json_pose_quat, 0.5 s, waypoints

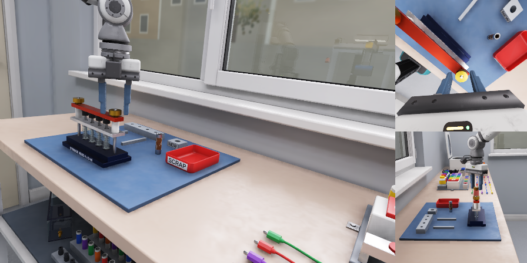R 447 -318 154, 0 0 -100, 75 -67 0, 42. Base. Camera 68 -847 284, 78 57 -26, 61 -79 10
{"arm": {"position": [0.447, -0.318, 0.154], "rotation": [0.002, 0.913, 0.408, 0.001], "gripper": 0.042}, "base": [0.000, 0.000, 0.000]}

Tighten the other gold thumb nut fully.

{"arm": {"position": [0.448, -0.259, 0.180], "rotation": [0.002, 0.857, 0.516, 0.002]}}
